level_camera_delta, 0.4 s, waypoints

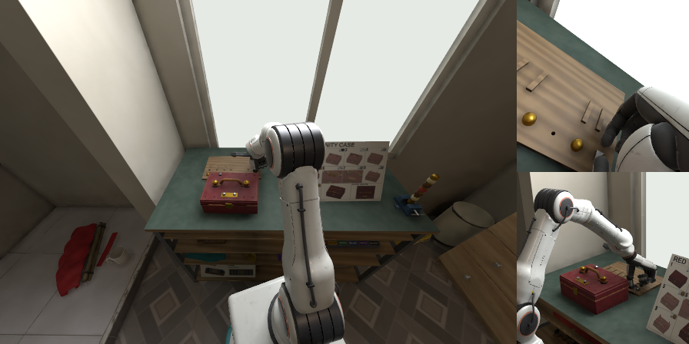R -14 686 739, 0 100 -6, 7 6 100, 5, tips 24 47 155, 25 86 157, 9 62 105, -14 57 93, -30 56 85. Base. Camera 709, 0 68 74, 100 0 0

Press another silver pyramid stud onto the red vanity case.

R501508500500500500499t500500500i500500500m500500500r500500500l501500499
